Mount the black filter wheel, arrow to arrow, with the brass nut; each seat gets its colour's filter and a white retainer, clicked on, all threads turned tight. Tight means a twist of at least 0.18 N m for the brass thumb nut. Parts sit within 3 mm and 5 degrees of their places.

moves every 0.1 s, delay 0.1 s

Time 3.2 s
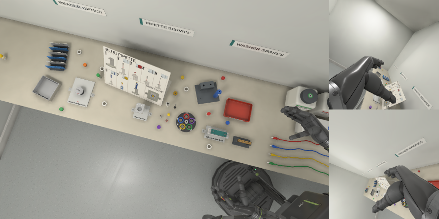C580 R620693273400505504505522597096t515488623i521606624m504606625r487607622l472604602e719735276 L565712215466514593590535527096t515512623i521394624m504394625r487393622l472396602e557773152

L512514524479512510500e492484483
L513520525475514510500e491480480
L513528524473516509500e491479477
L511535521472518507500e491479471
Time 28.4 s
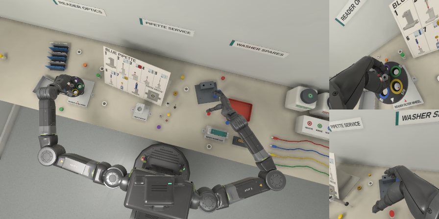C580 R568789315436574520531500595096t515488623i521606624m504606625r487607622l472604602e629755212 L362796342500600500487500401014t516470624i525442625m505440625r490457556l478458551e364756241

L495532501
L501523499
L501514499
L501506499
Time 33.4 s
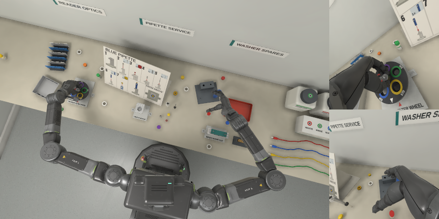C580 R568789315436574520531500595096t515488623i521606624m504606625r487607622l472604602e629755212 L360822343502600503485503401014t515470624i526443625m506439626r490457556l478458551e365758243

Ri495500500m501444473r501448487l503463506
Ri495500500m502448456r502437457l507439486
Rm502470460r502456447l507444457
Rm501491477r502484459l505472452
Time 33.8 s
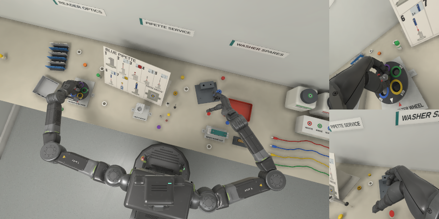C580 R568789315436574520531500595076t515488623i517605624m505553601r488556609l474567608e630755212 L360822343502600503485503401014t515470624i526443624m506439626r490457556l478458551e365758243

Rm501498492r501498486l501496470
Rm500500494r500500498l500501493
Rr500500498l500500498
Rm500500497r500501496l500500498
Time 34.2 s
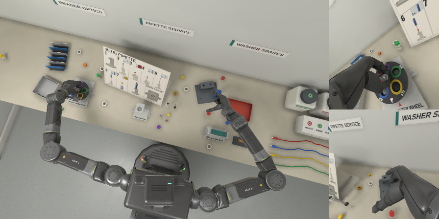C580 R568789315436574520531500595072t515488623i515605624m506544577r490540570l479539561e630755212 L360822343502600503485503401014t515470624i526443624m506439626r490457556l478458551e365758243

Ri500498501 Lt505477491
R496499501t500506502i500488502r500500498 L502498498t502488497i497508497m500506498
R488499505t500511502i500483499 L502499498t500501500i500499500m500500501
R475499512t500511501i500486497 Lm500499500
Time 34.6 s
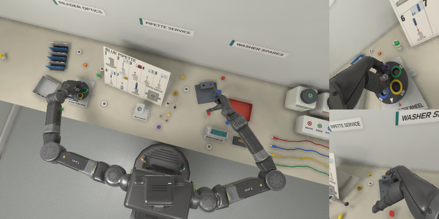C580 R568789315436574520531500595070t515488623i515602625m506544574r490540566l479539559e629755212 L360822343502600503485503401014t516470624i526443624m506439626r490457556l478458551e365758243

R462499519t500511500i500490491 L501498498t500502500i500499500m500498500
R452499524t500508496i501490484 L501494499t500502500i500499500m500498499
R448500526t500510491i501489486e477498547 L500489499t500503500i500497500m500498499
R447502527t500512483i500497493e472499549 L500482499t500508500i500488500m500492499r500501502l500500502
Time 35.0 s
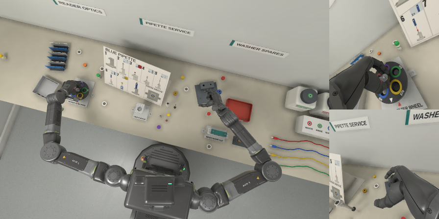C580 R555788322436574520530500595045t515503624i515582616m506544574r490540566l479539559e625755224 L360822343502600503485503401019t515472624i526441625m506435626r490457556l478458551e365758243

R447505526t500510485i500497497e469502547 L500478499t500512500i499483500m500487499r500502506l501502505
R451512524500498499500t500508495i500496499e468507542 L502473499t500509500r500501504l500502504
R456519522500493498500t501514502i503484494m500500498r500500498l500500498e468507537 L504469499500500499500i498492500m500494500r500501507l501502505
R466524519500488496500t500502498i500499500m500499500r500500501l500500501 L515468496499499494500l501501504
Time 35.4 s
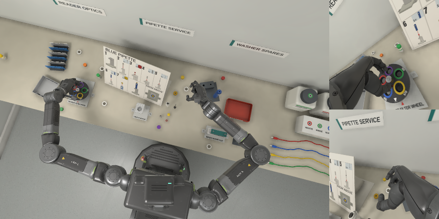C580 R534791332436575519530500596029t516516608i516576608m506544574r490540566l479539559e613756242 L360814343502600503485503401042t515482624i526426625m506424625r490459560l478460555e365757241

R475527514499484495500t501508495i501493498m500500499r500500499l500500499 L531471492497498488500r500501505l501501504
R483526510499481494500t500495496i499508503m500500501r500500501l500500501 L544476490497498483500r500500502
R487526507500480493500 L548484489496498480500i499500500r500500501
R491526506501480493500 L546493489496498479500
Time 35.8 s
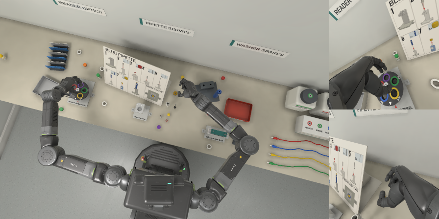C580 R522802338439579506510501599018t516524607i517569606m506543573r490540565l478539559e603759252 L370804341515599501487503401046t515484624i524423625m506423625r490460565l479461559e364756239

R493527504501481493500 L544497489496497479500
R495527503501481493500 L544499489497497479500
R496529501502480493500 L545500489497497480500
R498529501502481493500 L545501489498498481500
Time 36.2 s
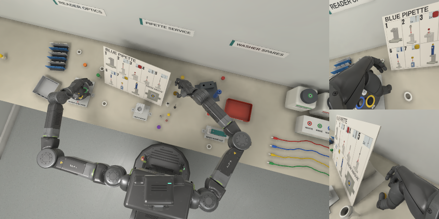C580 R519813340447584491484500599026t516518607i517575608m506544574r490540566l478539559e596765257 L389802337542591498492501400046t515484624i523423625m506423625r490460566l479461559e363756236

R499530500503482494500 L545501490498498482500
R500528500503485495500 L542501490498498485500
R500527499502488496500 L536500491499498488500
R500521499502492497500 L527501493500499493500
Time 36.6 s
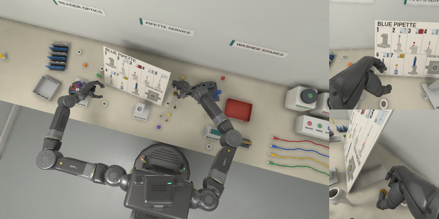C580 R519826340458589481459500591026t516518607i517575608m506544574r490540566l478539559e587776260 L409802333564577497495500400046t515484624i523423625m506423625r490460566l479461559e363756234

R501516499e493506502 L517502495
R501510499 L510502497
R502504500500500500500
hold
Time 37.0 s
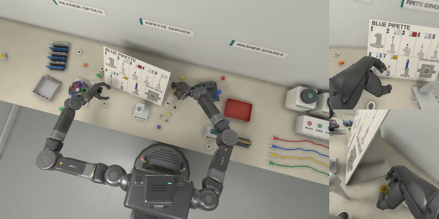C580 R519832340461590480454500589026t516518607i517575608m506544574r490540566l478539559e586778260 L415803332567574498496500400046t515484624i523423625m506423625r490460566l479461559e363756234

hold
hold
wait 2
R502498498
hold
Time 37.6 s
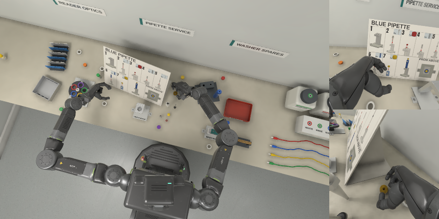C580 R519832340461590480454500589026t516518607i517575608m506544574r490540566l478539559e585778260 L415803332567574498496500400046t515484624i523423625m506423625r490460566l479461559e363756234

hold
R501499499
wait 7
R501505499t500505500i500495500
R501510499
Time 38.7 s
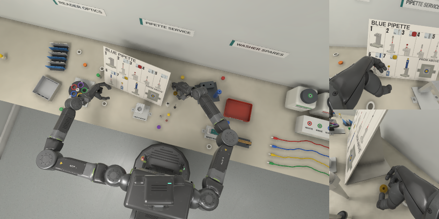C580 R519832340461590480454500589026t516518607i517575608m506544574r490540566l478539559e586778260 L415803332567574498496501400046t515484624i523423625m506423625r490460566l479461559e363756234

R501514499i500495500
R500513499i501495500
R500510499i501495500
R500506499t501502500i501495500
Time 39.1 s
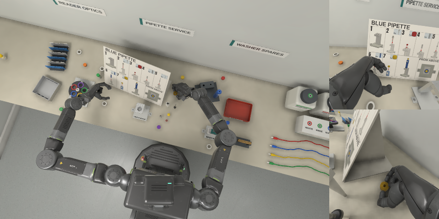C580 R519838340461590480454500589017t516523607i517567608m506544574r490540566l478539559e584781260 L415803332567574498496500400046t515484624i523423625m506423625r490460566l479461559e363756234

Rt501503500i500495500
Rt501504500i500495500
Rt500500499i500499499
Rt500503498i501496498m500500499r500500499l501500499
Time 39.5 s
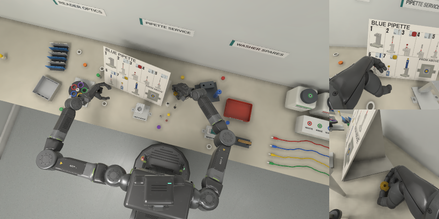C580 R519839340461590480454500589014t517525607i517564609m506543574r490540566l478539559e584782260 L415803332567574498496501400046t515484624i523423625m506423625r490460566l479461559e363756234

Rt500506497i501494496m500500497r500500497l501500497
Rt500508497i501493496
Rt500507498i501491497m500500497r500500497
R501494499t500507498m500500497r500500497l501501498
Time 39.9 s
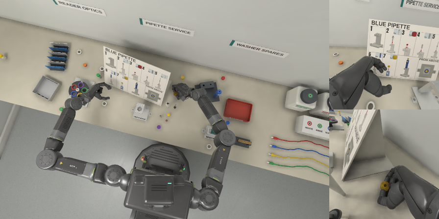C580 R519839340461590480454500589012t517527606i518564607m506544571r490540563l479539557e584782259 L415803332567574498496500400046t515484624i523423625m506423625r490460566l479461559e363756234

R501485499m500500497l501501498
R501471500i502491496m500500497r500500497l500501498
R500456499
R500445499500501500500m500500497r500500497l500500498e511467503
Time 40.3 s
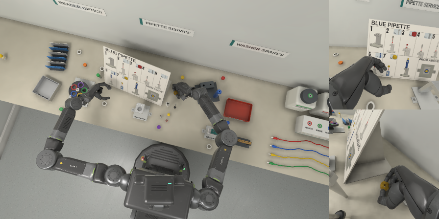C580 R519830340461590480454500589012t517527607i518564608m506544567r490540560l479540554e586777260 L415803332567574497496500400046t515484624i523423625m506423625r490460566l479461559e363756234

R501440499
R501438498500501500500m500500497r500501498l500501498
R502438497500501500500
R503440490500501500500e512466496
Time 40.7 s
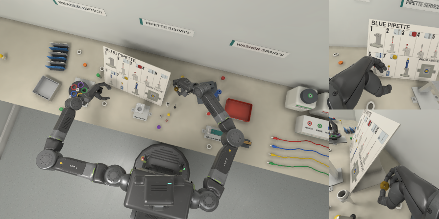C580 R519810340461590481455500590012t517527607i518564608m506544565r490540558l479541552e589767260 L415803332567574498496501400046t515484624i523423625m506423625r490460566l479461559e363756234

R506446479499502500500m500501498r499501499l500501499
R511457465
R515471453500501500500
R517485445500501500500r500501499
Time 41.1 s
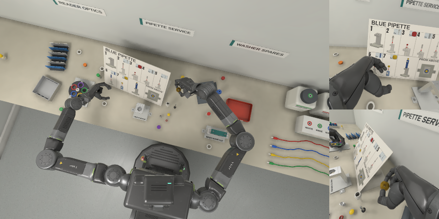C580 R522791331461590481457500591012t517527607i518564608m506545563r490541557l478542551e597755257 L415803332567574497496500400046t515484624i523423625m506423625r490460566l479461559e363756234

R518494442e539492463
R518498441499501500500e537493459
R518499441500501500500e534495457
R516499443500501501500
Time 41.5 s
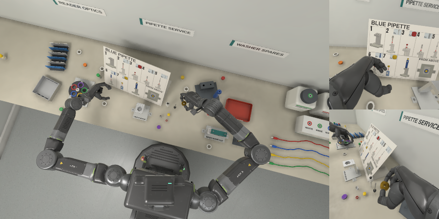C580 R529788309460590482459500591012t517527607i518564608m506545562r490542556l478542551e613752242 L415803332567574498496501400046t515484624i523423625m506423625r490460566l479461559e363756234

R516501445
R514500453499501500500
R512499461
R509499471
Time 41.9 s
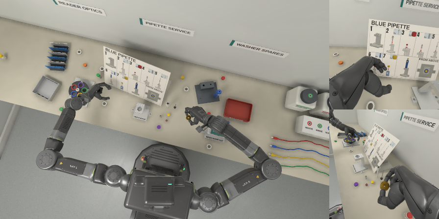C580 R535788289460590483461500592012t517527607i518564608m506545562r490542556l478542551e624752226 L415803332567574498496501400046t515484624i523423625m506423625r490460566l479461559e363756234

R507499479
R505500488
hold
R501500499
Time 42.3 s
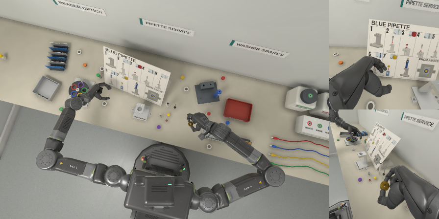C580 R537788282460590483461500592012t517527607i518564608m506545562r490542556l478542551e627752218 L415803332567574498496501400046t515484624i523423625m506423625r490460566l479461559e363756234

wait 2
R501499499
hold
B499502500
B498509500
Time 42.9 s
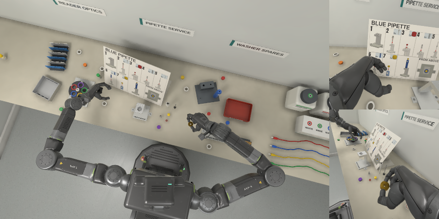C580 R537788282460590483461500592012t517527607i518564608m506545562r490542556l478542551e627752218 L415803332567574498496501400046t515484624i523423625m506423625r490460566l479461559e363756234

B495519499
B492529499
B489539499
B487547499
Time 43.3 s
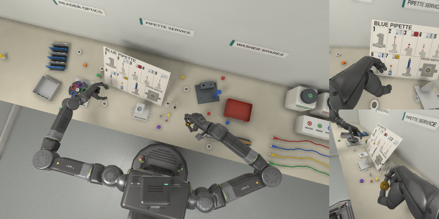C580 R532789282459590483461500592012t517527607i518564608m506545562r490542556l478542551e620752217 L410803332567575497495501400046t515484624i523423625m506423625r490460566l479461559e356756234

B486554499
B485558498
B484561498
B483562498
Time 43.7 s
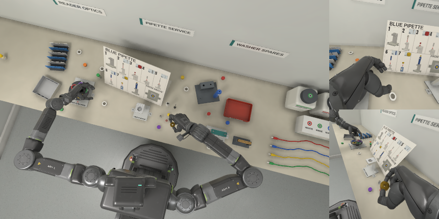C580 R509788281460590483461500592012t517527607i518564608m506545562r490542556l478542551e598752217 L387803332567574497495501400046t515484624i523423625m506423625r490460566l479461559e333756234

B483563499
B484560498
B485556498
B486552498
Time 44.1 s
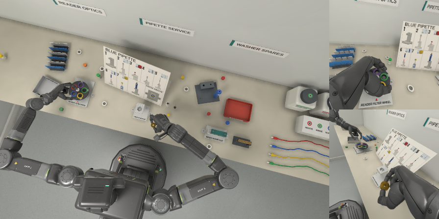C580 R482788280460590483462500592012t517527607i518564608m506545562r490542556l478542551e572752216 L360803332567574497495501400046t515484624i523423625m506423625r490460566l479461559e307756235

B488544499
B491535499
B493526499
B496516500
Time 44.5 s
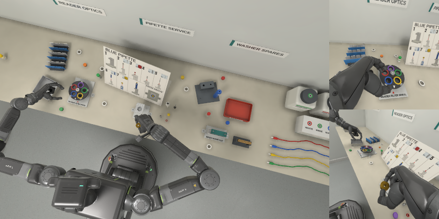C580 R462788280460590483462500593012t517527607i518564608m506545562r490542556l478542551e552752214 L341803332567574497494501400046t515484624i523423625m506423625r490460566l479461559e287756235

B498508500
B500506500
B502514500
B503525500
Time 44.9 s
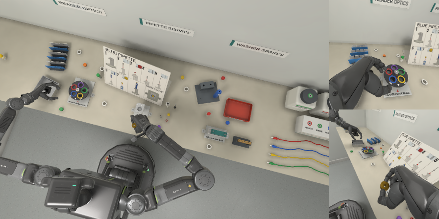C580 R458788280460590483462500593012t517527607i518564608m506545562r490542556l478542551e547752214 L337803332567574497494501400046t515484624i523423625m506423625r490460566l479461559e282756235

B504535499
B505544499
B505551499
B506556499
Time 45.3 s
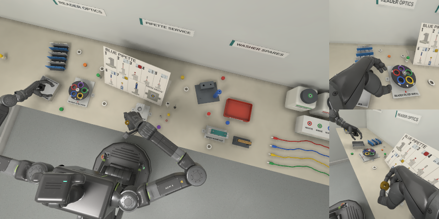C580 R446788285460590483462500593012t517527607i518564608m506545562r490542556l478542551e534752220 L324803337567574497494501400046t515484624i523423625m506423625r490460566l479461559e270756241

B506559499
B507562499
B507563499
B507562499
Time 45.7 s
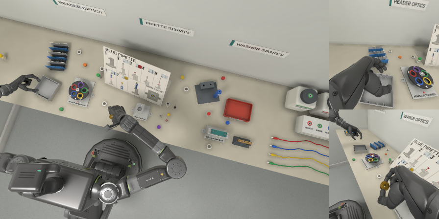C580 R423788293460590484463500593012t517527607i518564608m506545562r490542556l478542551e512752228 L302803346567574496494501400046t515484624i523423625m506423625r490460566l479461559e247756250

B507559500
B506554500
B505547499
B504541499
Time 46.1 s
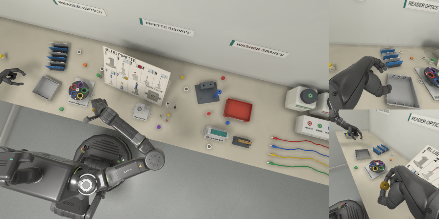C580 R399788303460590483463500593012t517527607i518564608m506545562r490542556l478542551e488752237 L278804356567574496494500400046t515484624i523423625m506423625r490460566l479461559e224756259

B504533499
B503523500
B502513500
hold
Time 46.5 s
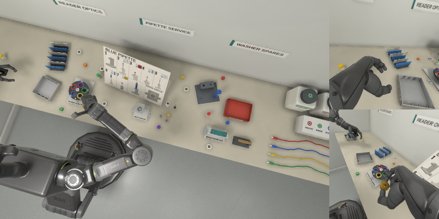C580 R386788308460590484463500593012t517527607i518564608m506545562r490542556l478542551e475752241 L265804361567574496493501400046t515484624i523423625m506423625r490460566l479461559e211756264

hold
hold
hold
hold
